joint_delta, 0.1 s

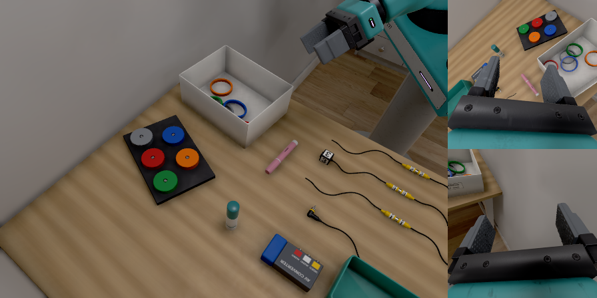R joints -22 20 132 34 -39 113, 555 -139 273, 90 14 -42, 32 -85 42, 94. L joints -3 18 112 65 -29 82, 629 321 301, 83 23 -51, 1 -92 -40, 64. Camera 860 807 677, -8 -58 -81, -99 10 3

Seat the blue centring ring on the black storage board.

R500500500499500501500 L503523438605499471500
